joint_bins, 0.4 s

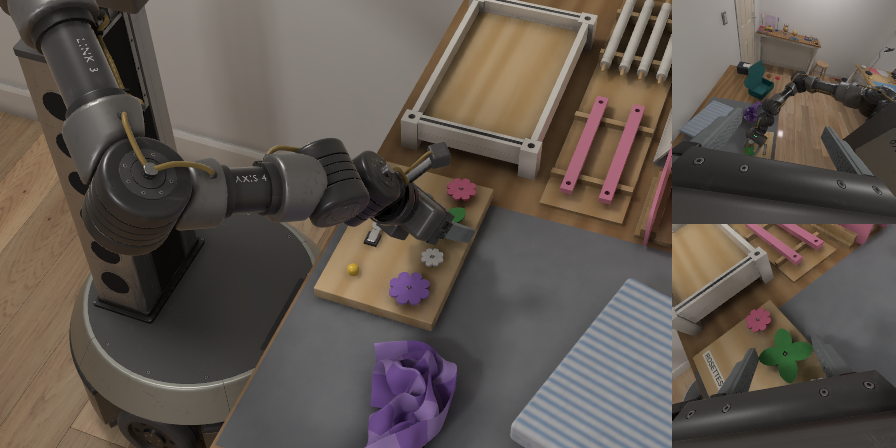R joints 63 45 -92 96 -29 -7 -114, 562 -166 850, 32 59 -74, 88 -48 0, 74. L joints 100 27 -47 105 -66 26 -81, 453 -2 1402, -4 -89 -45, -100 6 -2, 110. Torso joints 790. Camera 888 -1158 1994, -30 60 -74, 92 39 -5

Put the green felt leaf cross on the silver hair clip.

123 147 128 172 136 87 154 148 128 128 128 129 128 128 128 255 129
